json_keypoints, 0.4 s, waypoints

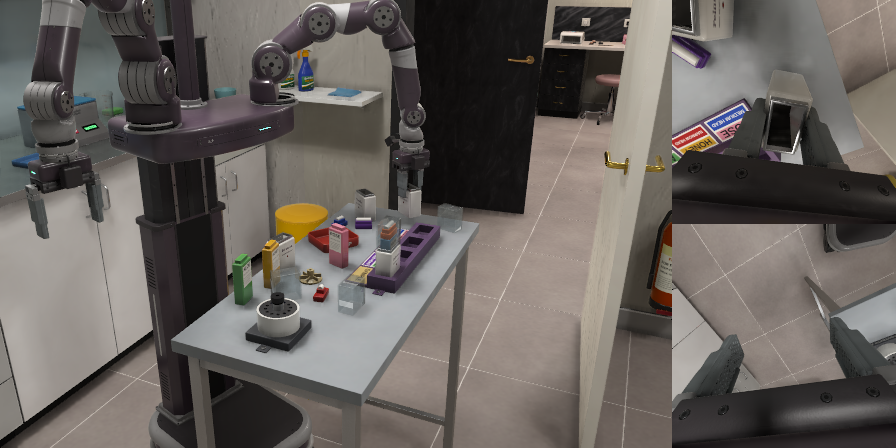R 246 -494 263, 0 0 -100, 0 100 0, 94. L 334 448 98, 0 1 -100, 36 93 0, 39. Base. Camera 1335 -962 696, -62 68 -38, 74 67 -1
{"right": {"points": [245.9, -494.1, 383.2, 245.6, -551.1, 263.2, 245.6, -437.1, 263.2]}, "left": {"points": [334.7, 447.1, 217.7, 345.0, 475.4, 97.8, 323.8, 420.2, 97.5]}, "base": [0.0, 0.0, 0.000]}

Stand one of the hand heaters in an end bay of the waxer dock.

{"right": {"points": [246.0, -494.9, 382.9, 245.6, -551.7, 262.8, 245.6, -437.7, 263.1]}, "left": {"points": [376.3, 414.8, 270.6, 392.2, 432.9, 150.6, 359.9, 397.3, 150.6]}}
